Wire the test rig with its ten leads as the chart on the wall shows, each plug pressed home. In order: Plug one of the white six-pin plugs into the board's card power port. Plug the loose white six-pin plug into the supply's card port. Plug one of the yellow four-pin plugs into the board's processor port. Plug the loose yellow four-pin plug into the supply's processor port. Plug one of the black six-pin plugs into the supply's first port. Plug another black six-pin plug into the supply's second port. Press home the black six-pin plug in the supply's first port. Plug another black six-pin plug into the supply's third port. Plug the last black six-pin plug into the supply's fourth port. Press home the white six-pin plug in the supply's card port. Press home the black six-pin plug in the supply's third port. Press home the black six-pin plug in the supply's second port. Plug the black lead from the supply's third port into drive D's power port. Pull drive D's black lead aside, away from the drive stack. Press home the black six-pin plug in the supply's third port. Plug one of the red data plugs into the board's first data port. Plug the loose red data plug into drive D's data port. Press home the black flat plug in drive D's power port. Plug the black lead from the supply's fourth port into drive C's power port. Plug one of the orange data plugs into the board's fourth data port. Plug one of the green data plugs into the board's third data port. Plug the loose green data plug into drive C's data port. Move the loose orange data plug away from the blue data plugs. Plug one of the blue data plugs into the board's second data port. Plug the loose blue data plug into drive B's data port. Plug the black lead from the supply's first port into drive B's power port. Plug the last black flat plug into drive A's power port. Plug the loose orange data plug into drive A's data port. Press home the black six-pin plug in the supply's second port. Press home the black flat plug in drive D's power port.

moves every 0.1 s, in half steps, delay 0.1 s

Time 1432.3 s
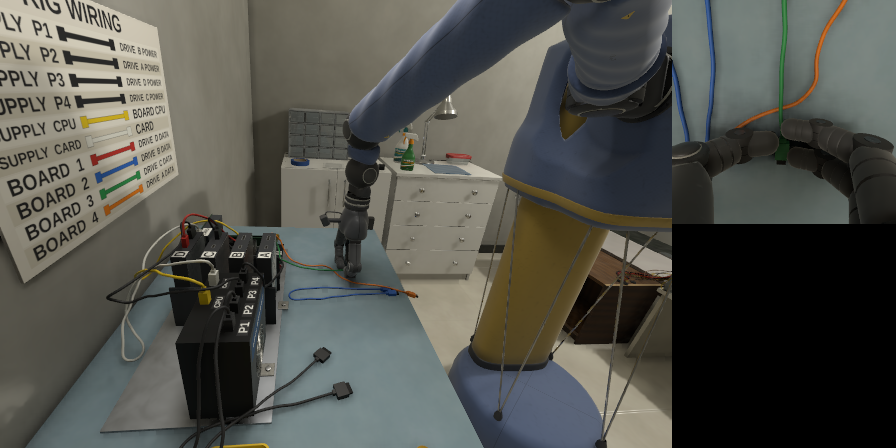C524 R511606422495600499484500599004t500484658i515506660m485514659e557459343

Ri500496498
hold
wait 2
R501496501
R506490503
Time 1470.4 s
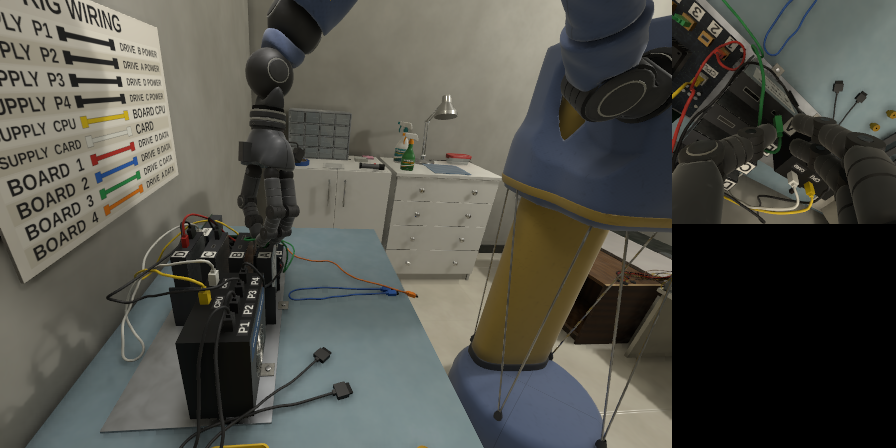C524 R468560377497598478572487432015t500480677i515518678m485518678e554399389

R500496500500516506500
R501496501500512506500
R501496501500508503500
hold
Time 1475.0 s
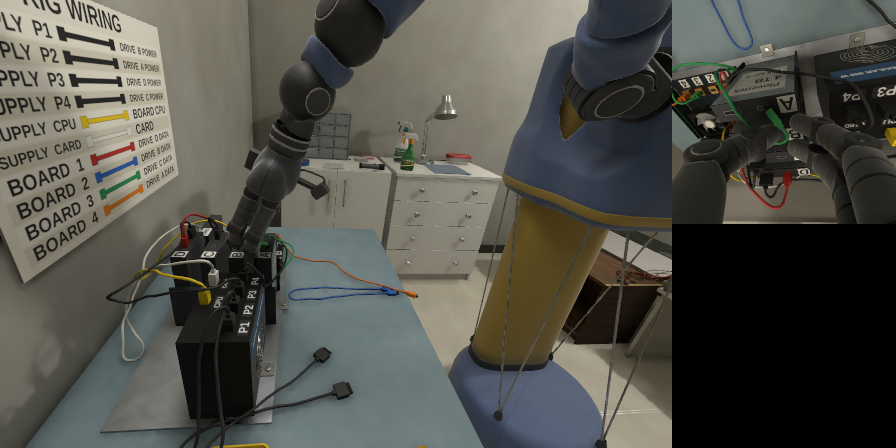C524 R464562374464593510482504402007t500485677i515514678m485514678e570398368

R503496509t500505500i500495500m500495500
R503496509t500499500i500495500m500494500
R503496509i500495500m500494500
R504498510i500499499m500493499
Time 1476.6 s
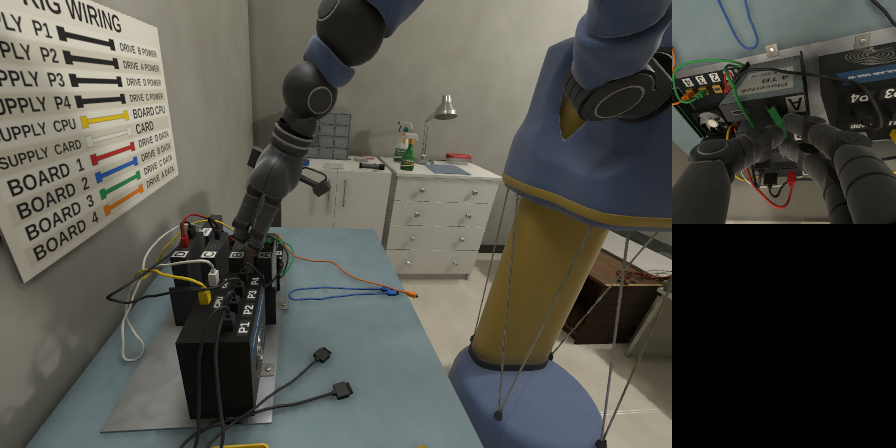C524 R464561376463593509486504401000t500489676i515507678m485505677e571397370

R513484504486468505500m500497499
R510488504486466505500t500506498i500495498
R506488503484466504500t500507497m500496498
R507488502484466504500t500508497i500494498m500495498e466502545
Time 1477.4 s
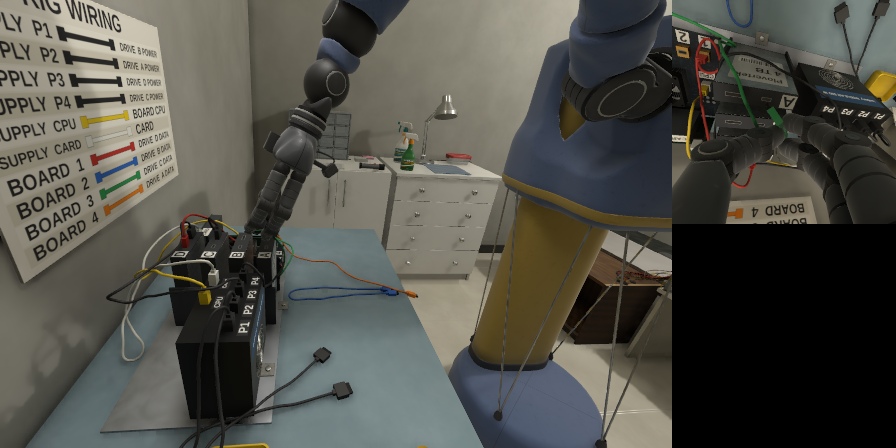C524 R468555375463588471534484407000t500490676i515507678m485505677e565391384

R506494506484466498500e448546512
R501496504483464497500e440552516
R501498504483464494500
R500498506483464494500
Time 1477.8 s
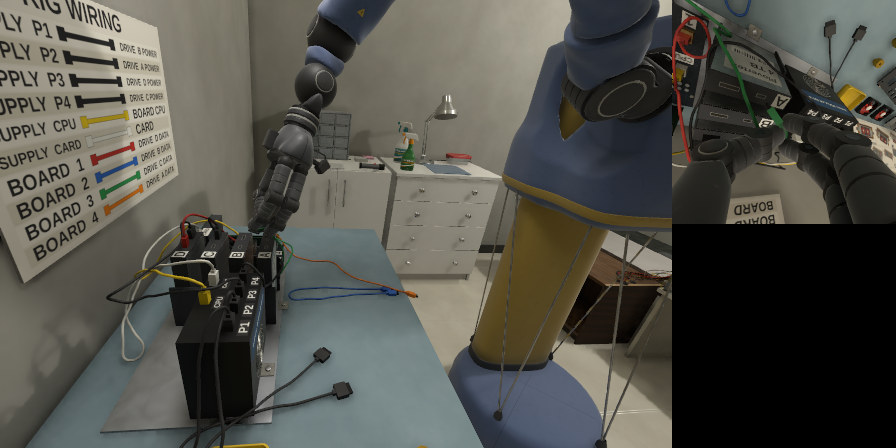C524 R469554374473584453556474421000t500490676i515507678m485505677e557398387

R500498506483466494500e431548559
R500500506485466493500e433562543
R500502503485464493500
R499504504486464491500
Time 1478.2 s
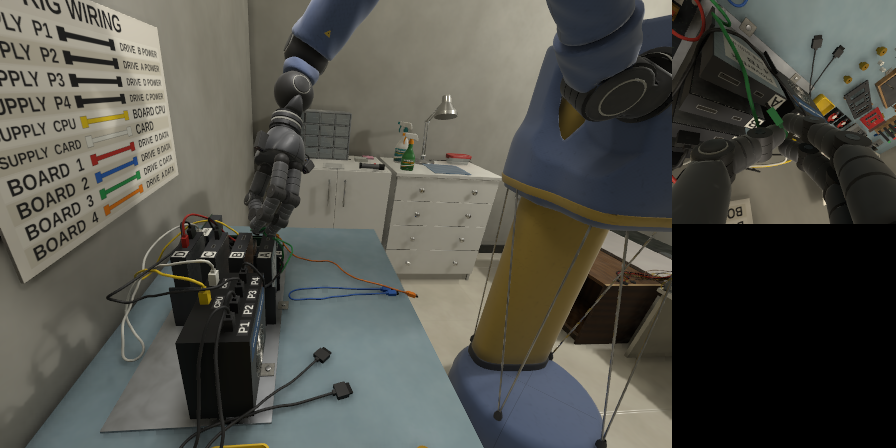C524 R469554374491579439572463441000t500490676i515507678m485505677e545406396

R499508504487466490500
R497510503487466490500
R497512503487468490500
R500506503492480494500
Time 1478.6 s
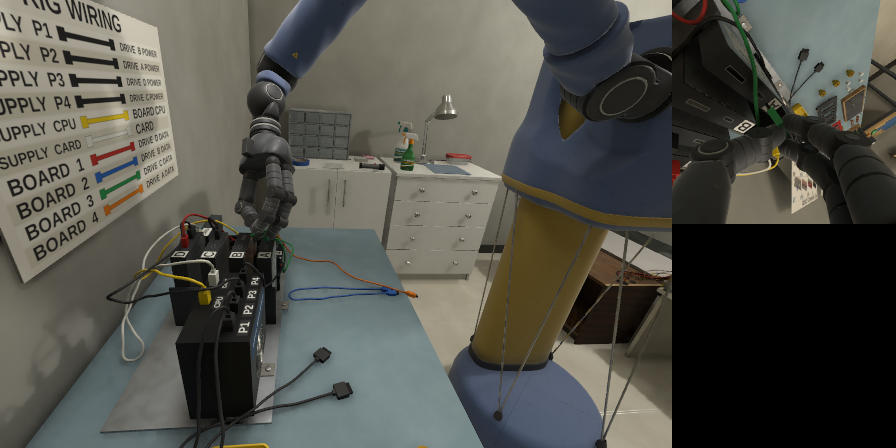C524 R468556375513573433582454465000t500490676i515507678m485505677e534417407

hold
hold
R504494501499500499500
hold
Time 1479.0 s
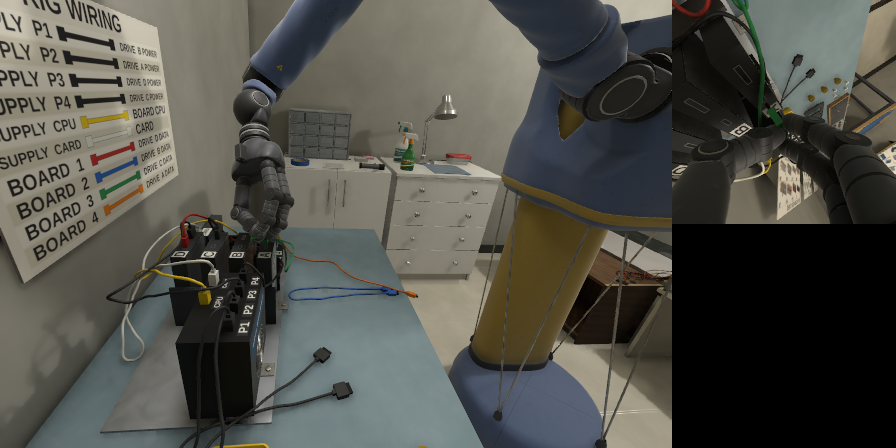C524 R468557375521570432583451474000t500490676i515507678m485505677e530422411

R500500503
hold
hold
R501502501500494500500
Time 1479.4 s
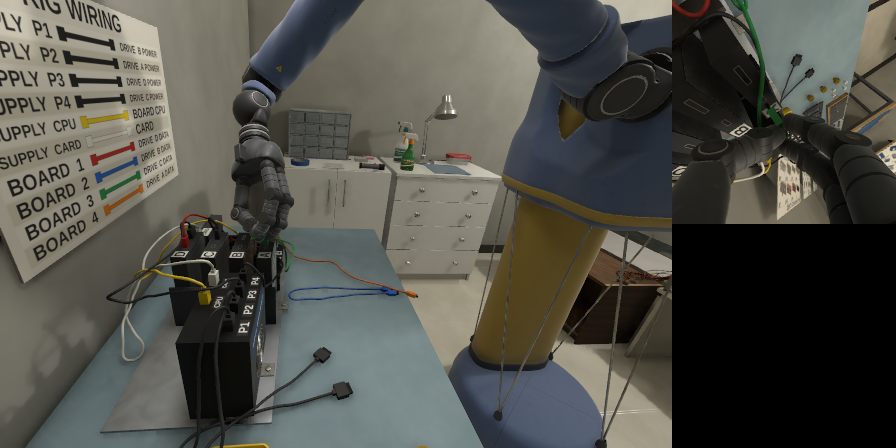C524 R468558375521570432583450474000t500490676i515507678m485505677e529423411

R501506501500488500500
R501506501500490500500
hold
hold
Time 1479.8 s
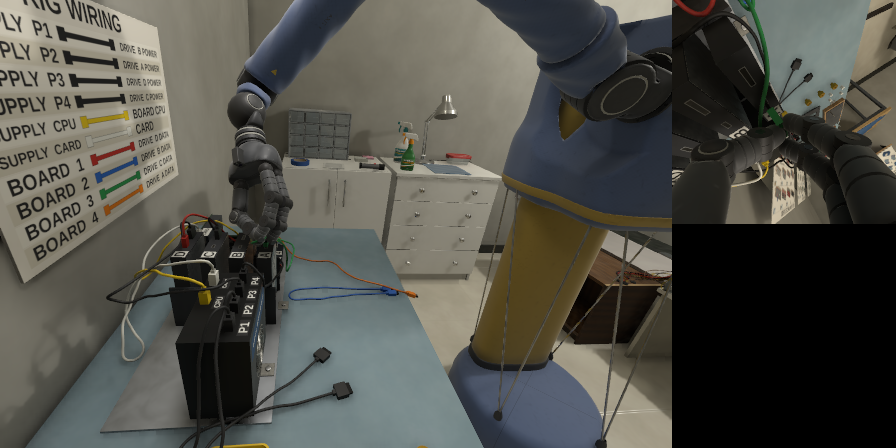C524 R468559375525570433584450479000t500490676i515507678m485505677e528426412

hold
hold
R501496504
R501498504
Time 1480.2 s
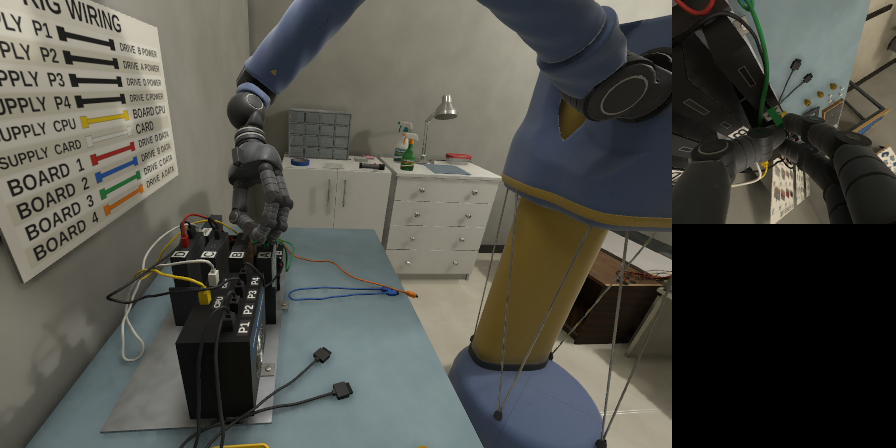C524 R468559374525570433584450479000t500490676i515507678m485505677e528426412

R503498503
R504498501
R503498503
R503500503
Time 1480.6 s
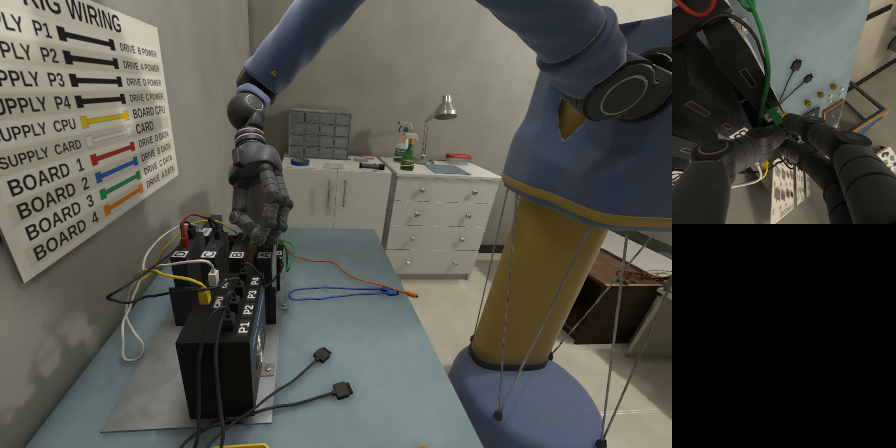C524 R468559375525570433584450479000t500490676i515507678m485505677e528426412

R503500503
R503500503
Rt500507497i500494497m500495498
Rt500504498i500496498m500498499
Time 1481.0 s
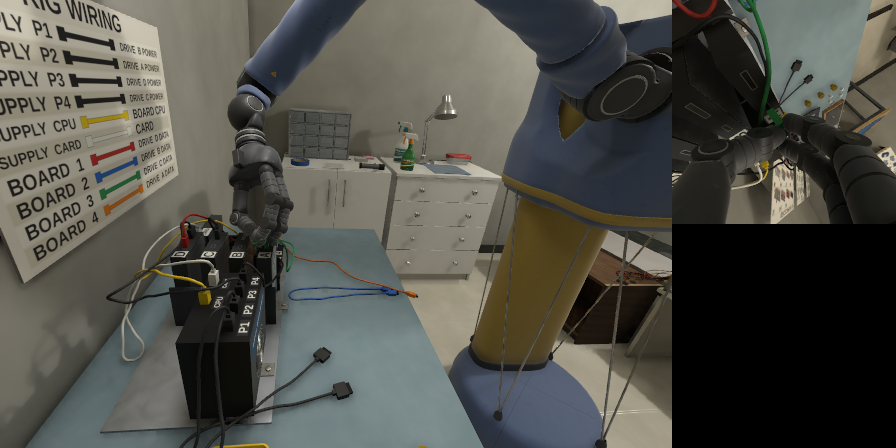C524 R468560375525570433584450479000t500490676i515507678m485505677e527426412

Rt500503499i500497499
hold
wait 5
R501496504506500503500
R503494503511502506500
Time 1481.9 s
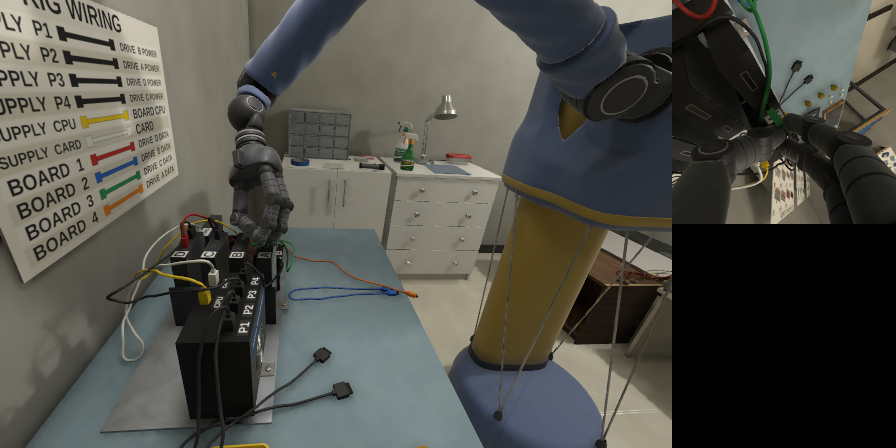C524 R468560375525570433584450479000t500490676i515507678m485505677e527427412

R506492503513502507500t500504498
R506492503513502504500
R501492504513502504500
R501494504514502506500
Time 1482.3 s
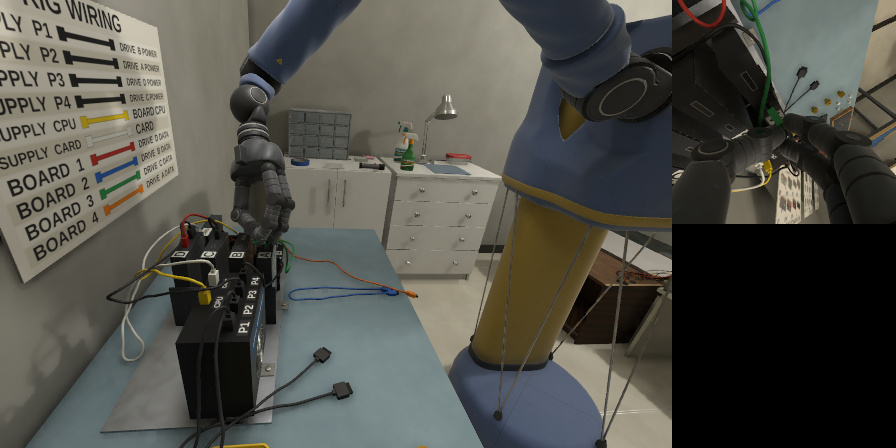C524 R469559375521577440586456474000t500490676i515507678m485505677e531422406

R501494504514504506500
R501494504514504506500
R503494506513502504500
R503494506513502504500
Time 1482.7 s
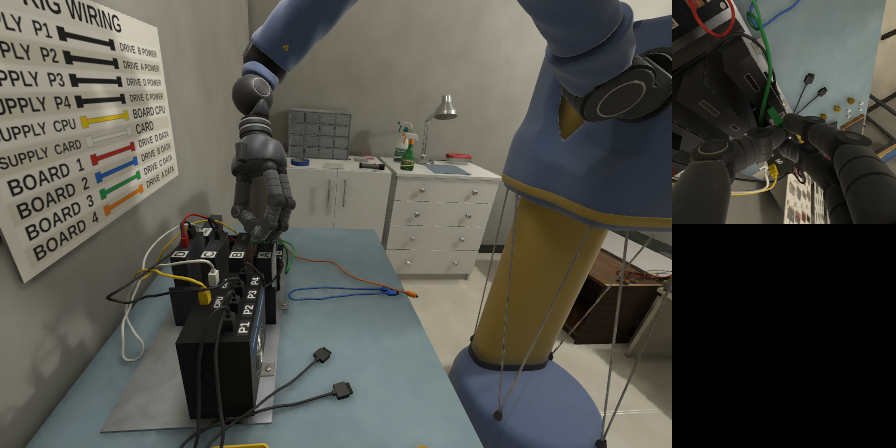C524 R468559376517583448587462467000t500490676i515507678m485505677e536418398

hold
R501496501504500501500
hold
hold
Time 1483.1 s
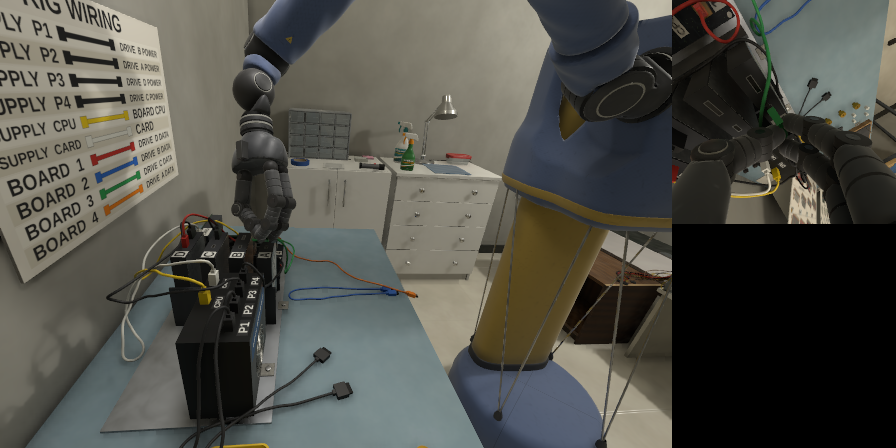C524 R468559376515586452587465465000t500490676i515507678m485505677e539416394

Ri500496498
hold
Rt500505498m500497499
R503496503507502502500
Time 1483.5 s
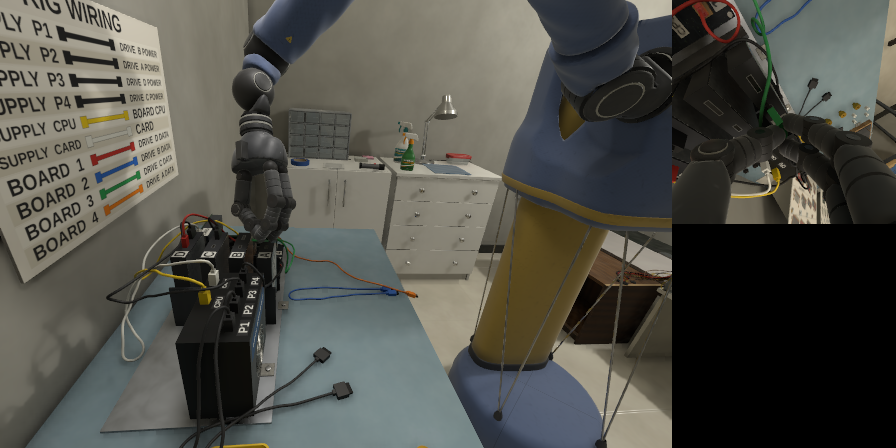C524 R468559376515586452587465465000t500490676i515507678m485505677e540416393

R503496503513502504500i500495498
R503494500516502504500t500506498
R503494503516504504500m500496499
R501496504517504503500
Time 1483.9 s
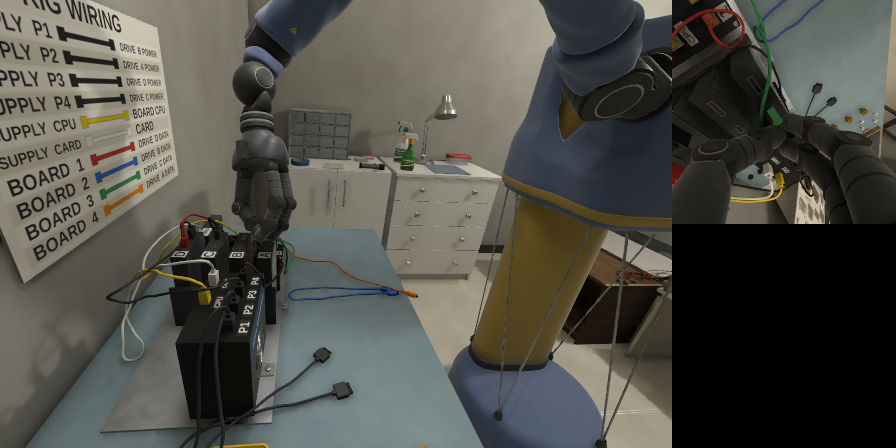C524 R468559377513591460587470461000t500490676i515507678m485505677e543415388

R501496504517502503500t500506497i500494498m500496498
R501496504518502504500
R501496504518504504500m500496498
R503496503517504503500t500507497i500493497m500495498
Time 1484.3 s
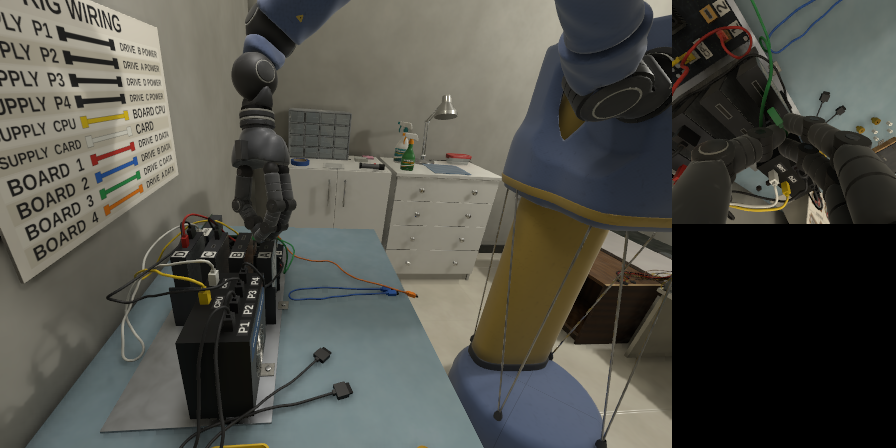C524 R468559378509595471587478455000t500490676i515507678m485505677e549414379

R501496501514502503500
R501498504510502502500t500508497
R503496503504500501500
R500496503
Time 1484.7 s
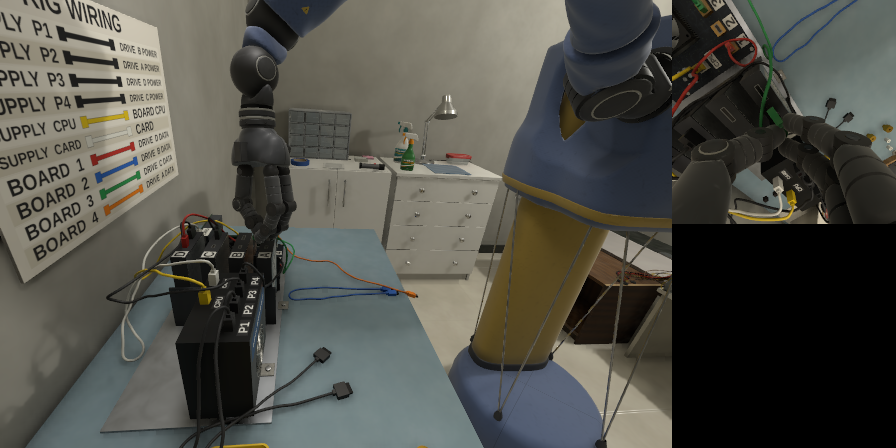C524 R468559378507598480586483452000t500490676i515507678m485505677e553414372

hold
Rt500508496m500494498
Ri500492497
R504494501497500500500t500509496
R503490500484498496500m500494497
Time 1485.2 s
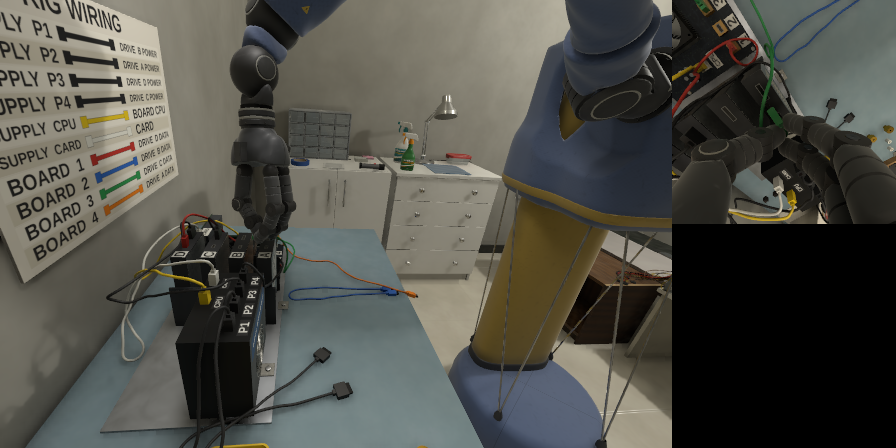C524 R468559378507598480586484452000t500490676i515507678m485504678e554415371

R500488500472498491500
R500490503463496488500
R501492501462496487500
R501496499462496487500
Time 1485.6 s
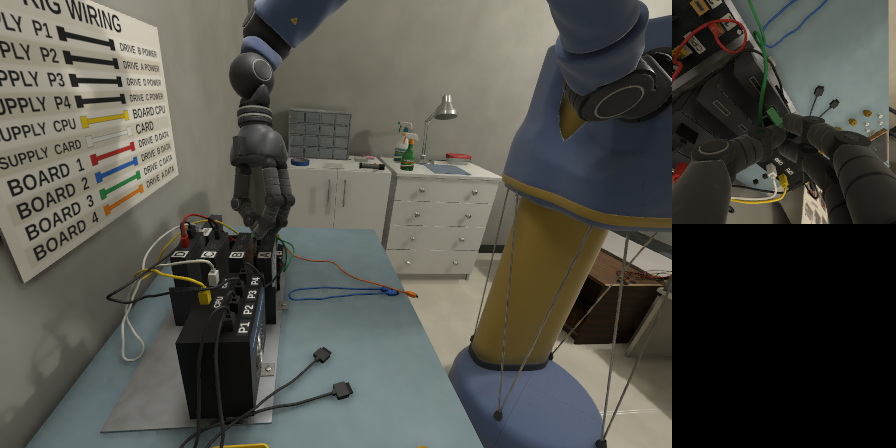C524 R468557377514591461586469459000t500490676i515507678m485504677e545414385

R501502496462496487500
R501506496462496484500
R501508499465496484500
R503506500476496490500
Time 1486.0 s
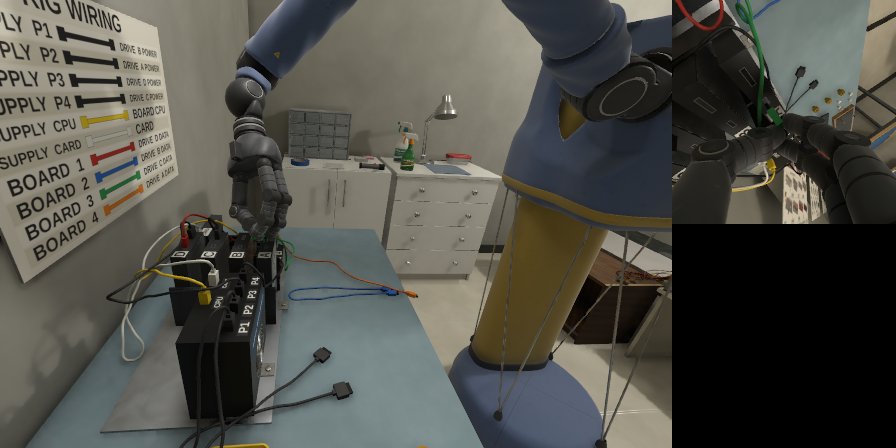C524 R468558375524576439582451472000t500490676i515507678m485504677e532420406

hold
hold
hold
hold
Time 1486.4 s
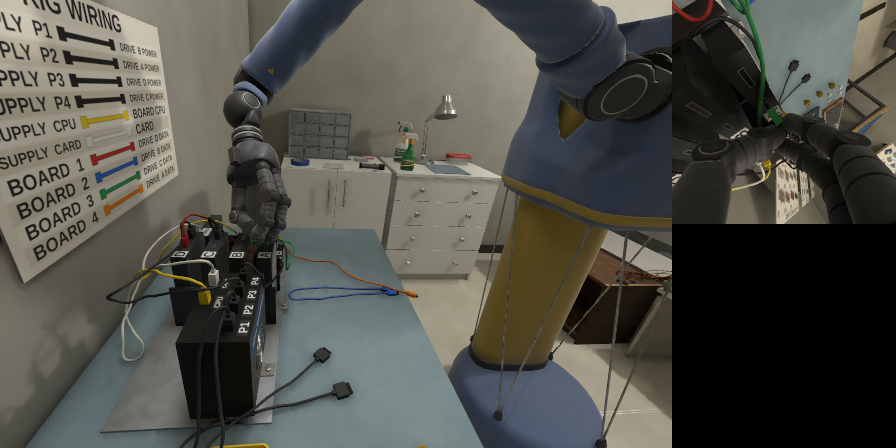C524 R468559375527570434581447476000t500490676i515507678m485504677e527426413

hold
R500498503
R500498503
hold
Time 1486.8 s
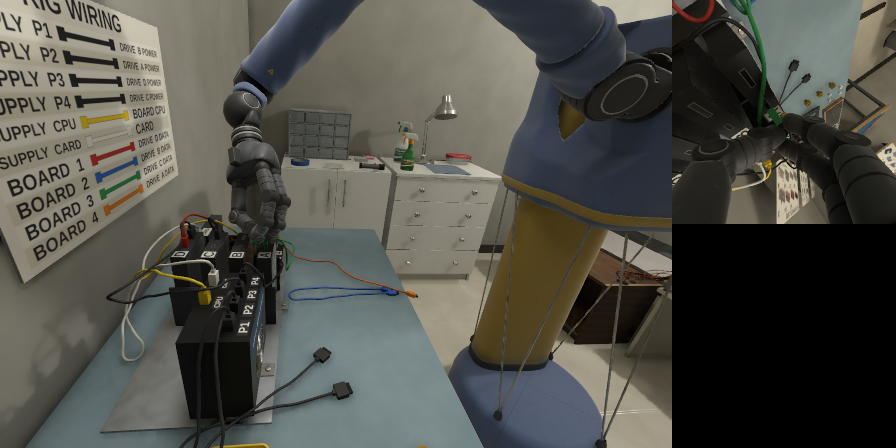C524 R468559375527570434581447476000t500490676i515507678m485504677e527426414

hold
R503496500
R503496500
R504498501
R504500501
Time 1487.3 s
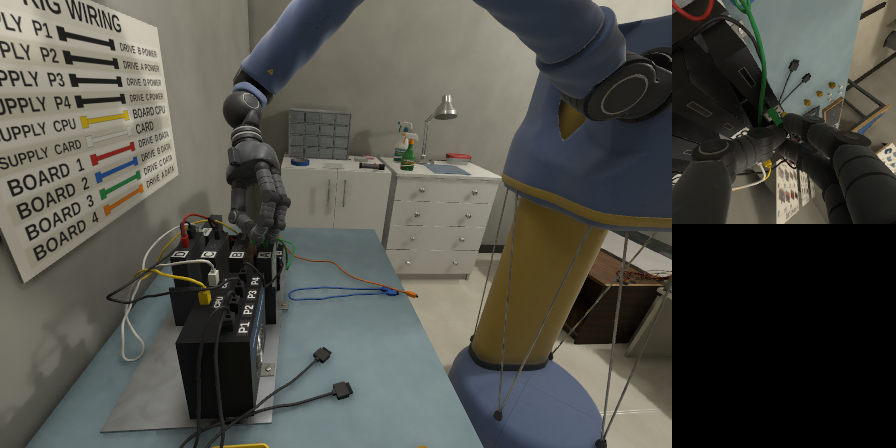C524 R468559375527570434581447477000t500490676i515507678m485504677e527426414

hold
R503500503
R503500503
R501502501
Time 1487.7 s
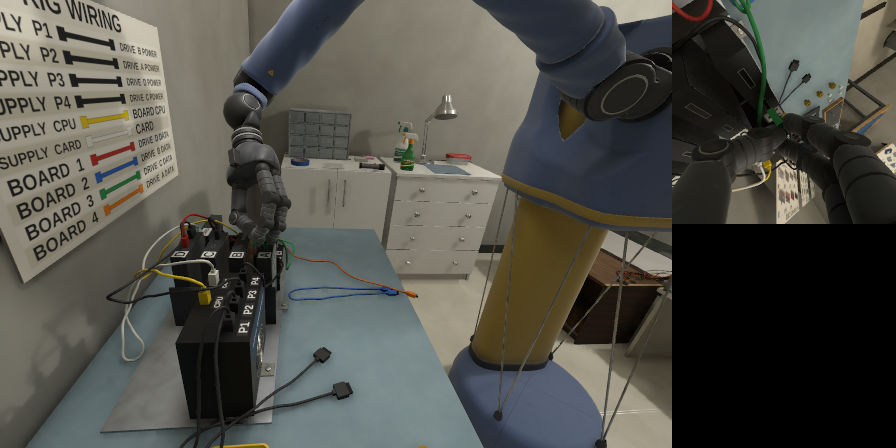C524 R468559375527570434581447477000t500490676i515507678m485504677e527427413

hold
R503500503
hold
hold
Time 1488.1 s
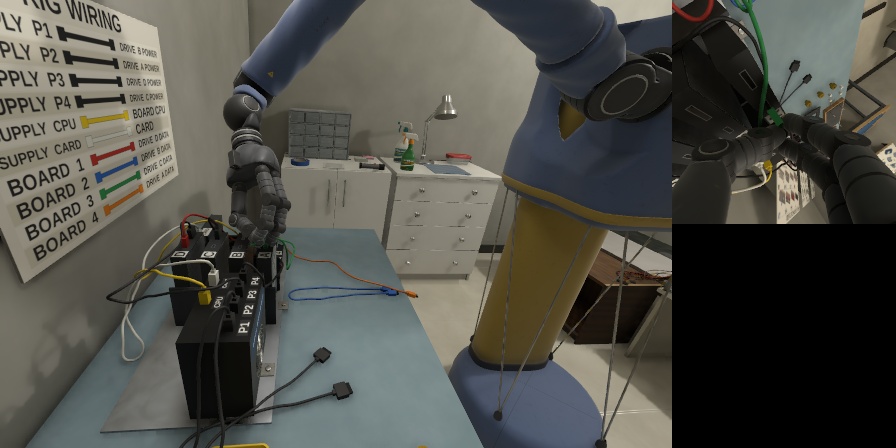C524 R468560375527570434581447477000t500490676i515507678m485504677e527427413

hold
R501498504
R500496506
R501494507
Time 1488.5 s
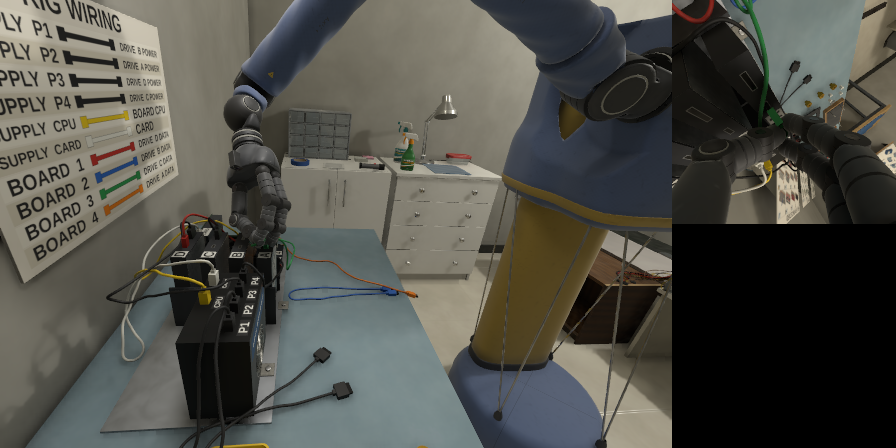C524 R468560375527570434581447476000t500490676i515507678m485504677e527427414

R501494507t500508497i500493497m500495498
R501494507
R501494507
R501494507t500509496
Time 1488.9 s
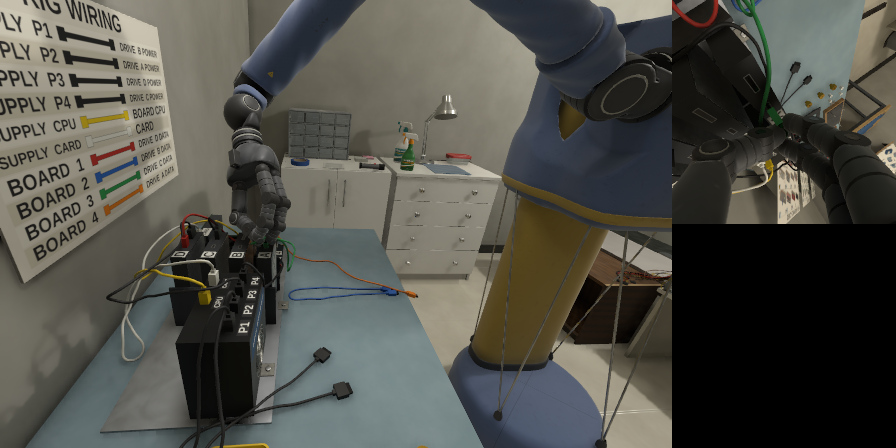C524 R467560376527570434581447476000t500490676i515507678m485504677e527427414

R501496507i500492497
R503496506
Rm500494498
Rm500494497
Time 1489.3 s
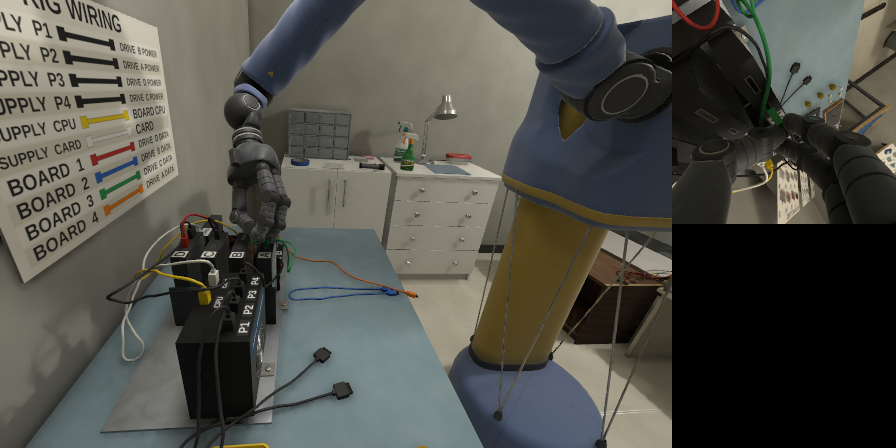C524 R467559377527570434581447477000t500491676i515507678m485504677e526427414

hold
Ri500491496
hold
Rt500509496
R501498504
R501498507
R501498510
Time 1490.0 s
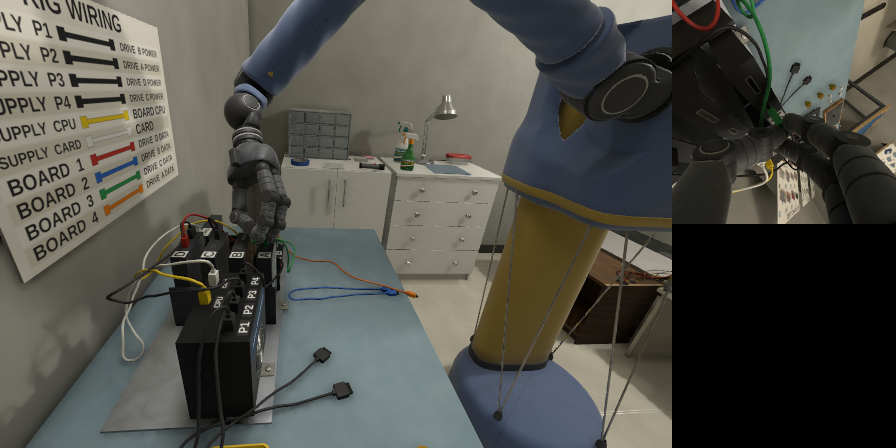C524 R467559377527570434581446477000t500491676i515507678m485504677e526427414

R501498510t500509496
R501498510
R501500510
R501500510
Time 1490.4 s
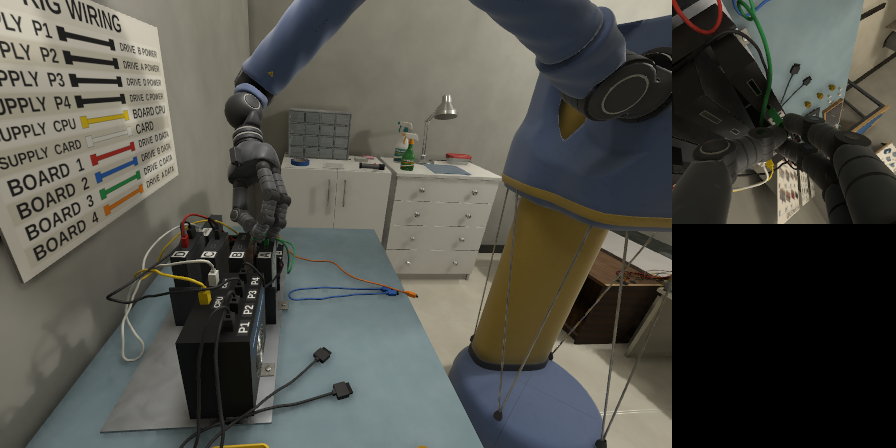C524 R467559378527570434581446477000t500491676i515507679m485504677e526427415

R501500510
hold
hold
hold
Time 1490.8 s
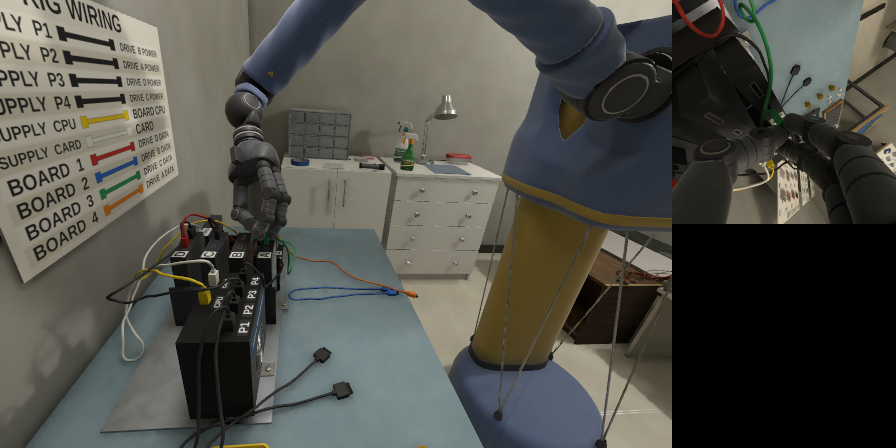C524 R467559379527570434581446477000t500492676i515508679m485504677e526428415

hold
R501502504
R501504504
R503504506503502500500
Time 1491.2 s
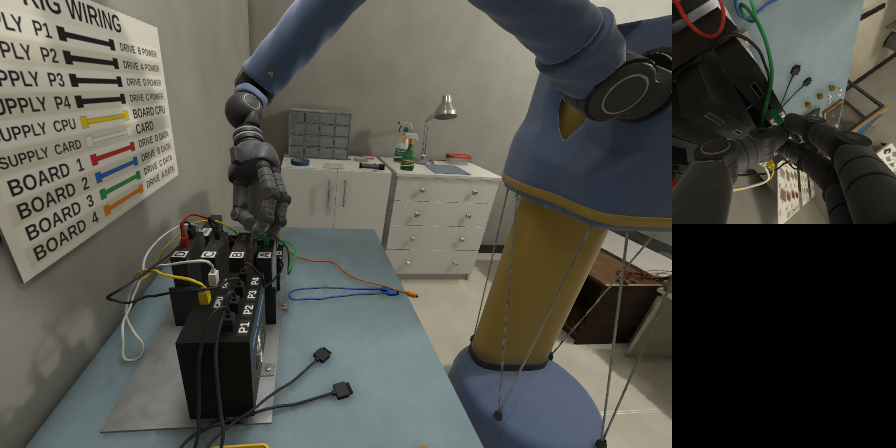C524 R467559379527570434581446477000t500492676i515509679m485504677e526428415

R504504507506502503500
R503504509508500506500
R503504509511500506500
R501502507514502506500
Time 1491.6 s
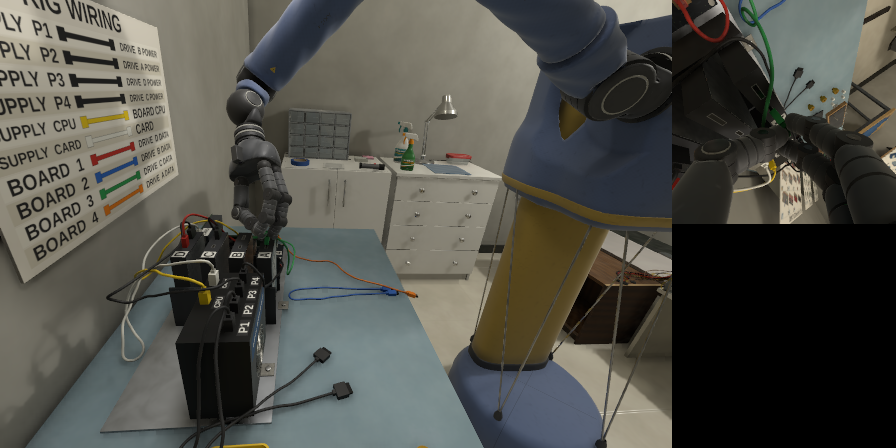C524 R467559380525573437582449474000t500494675i515510679m485504677e527426413

R501502507518504507500
R503502506520504509500
R503502503524502510500
R504502501527502510500
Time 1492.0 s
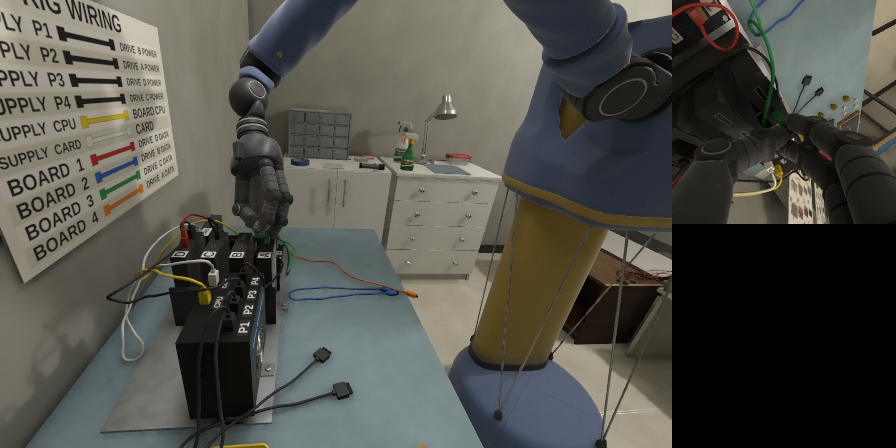C524 R467559381520581445584457467000t500494675i515510679m485504677e532421405

R504502499528504512500
R504502499528504512500
R504502499530504510500
R504504499530502510500
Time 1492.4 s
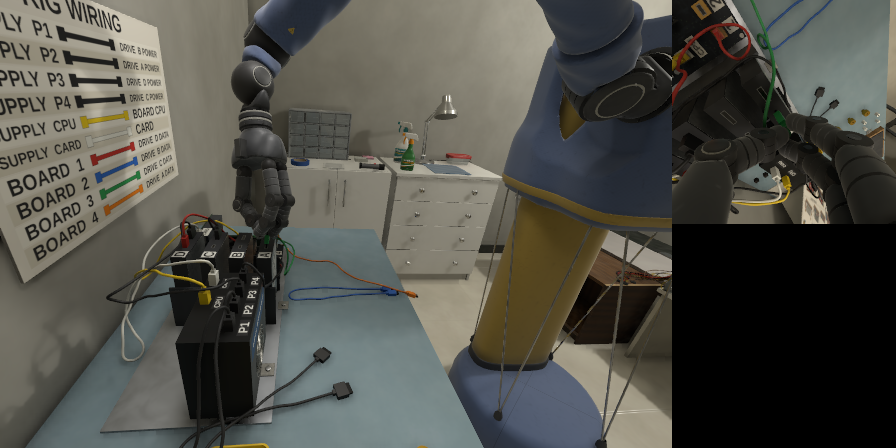C524 R467559380513592462586471458000t500494675i515511680m485504677e542415389

R501504499527502510500
R503504500517502506500
hold
hold
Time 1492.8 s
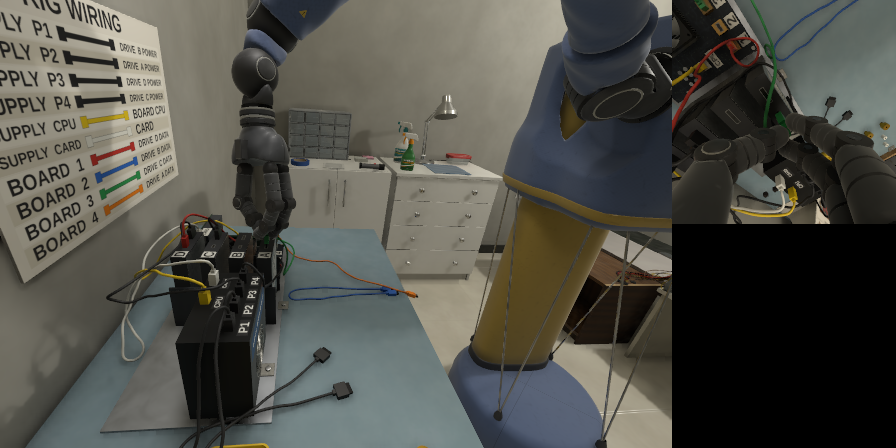C524 R467559380508597476586481453000t500494675i515511680m485504677e550414376

hold
R503504506
R503506506
R500506506t500504498i500488495m500495498
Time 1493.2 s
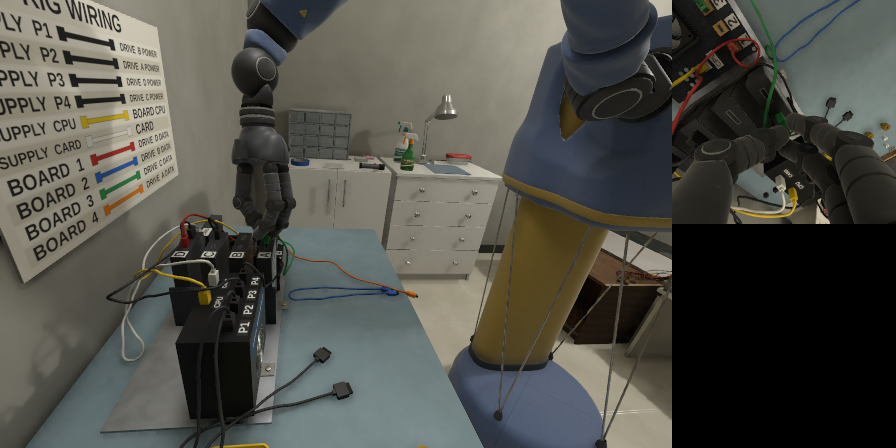C524 R467559380508597476586481453000t500494675i515511680m485504677e551414375

R501506507
R501508507
R501508507
hold
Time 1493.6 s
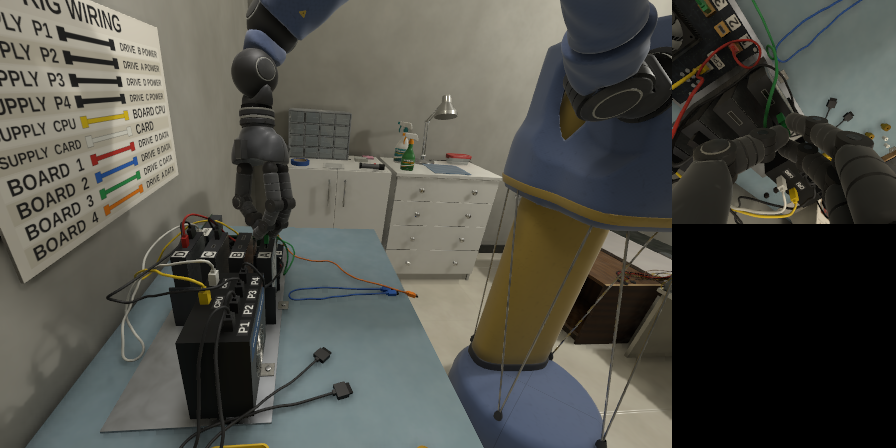C524 R467559380507597476586481453000t500494674i515511680m485504677e551414376

R503508509t500504499i500489496m500496499
hold
hold
hold
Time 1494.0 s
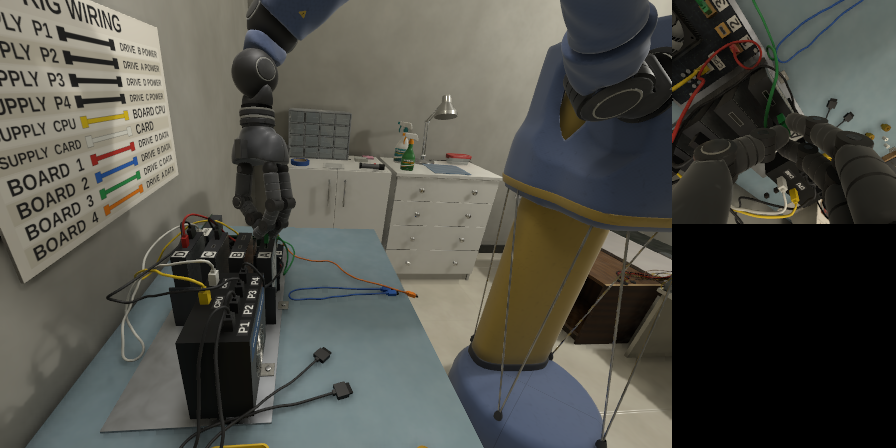C524 R467559381507597476586481453000t500494674i515511680m485504677e550415376

Rt500507497i500486494m500493497
Rt500509496i500484493m500491496
hold
hold
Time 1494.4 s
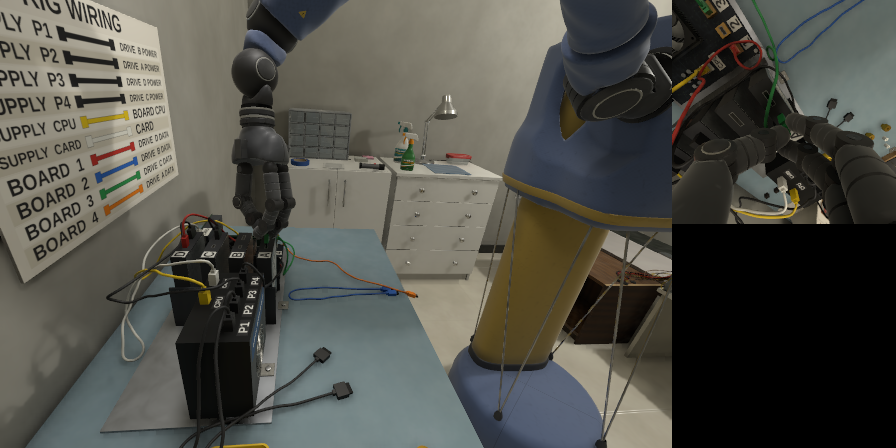C524 R467559381507597476586481453000t500495674i515511680m485504677e550415376

R501504504
R501502504
R503500506
R504496504
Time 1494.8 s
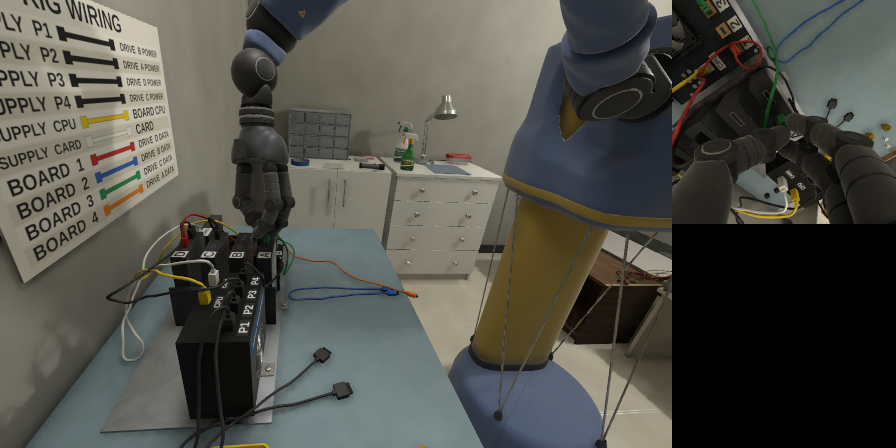C524 R467559381508597476586481453000t500495674i515511680m485503677e550415376

R503492503
R503488503
Rt500505498i500490496m500495498
Rt500502499i500493497m500498499
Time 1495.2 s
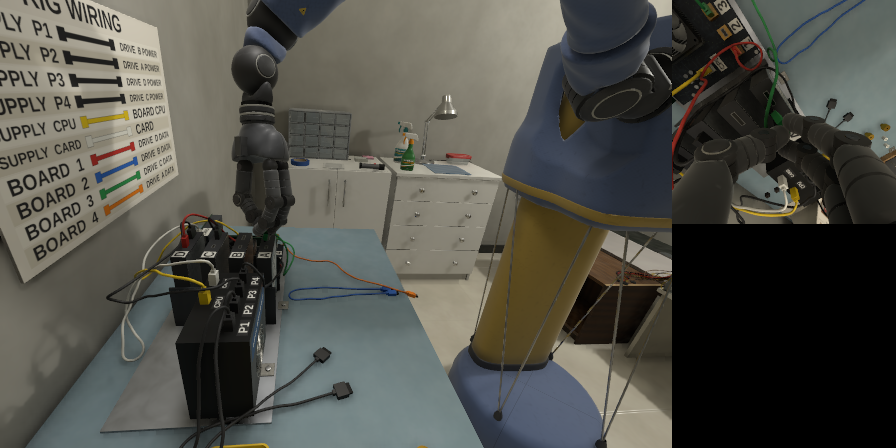C524 R467558381507597476586482453000t500495674i515508679m485503677e551414376

Rt500501500i500494498m500499500
hold
Rt500501500
hold
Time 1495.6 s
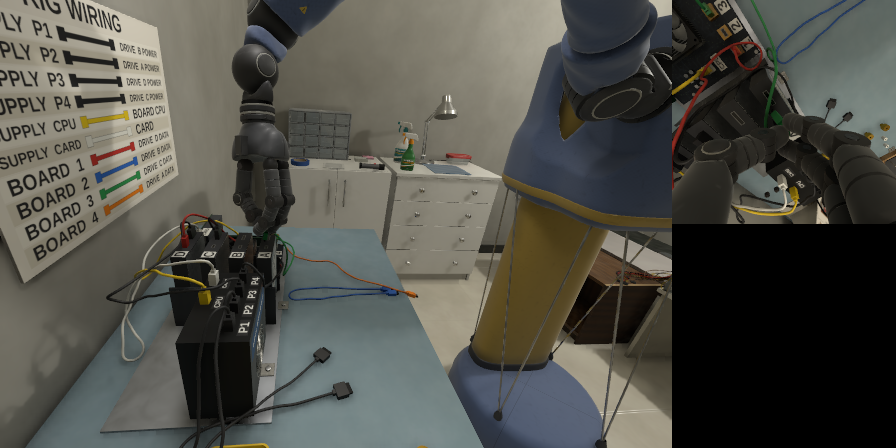C524 R467558381507597476586482453000t500494675i515508679m485503677e551413375

Rm500498499
R504496501
hold
hold
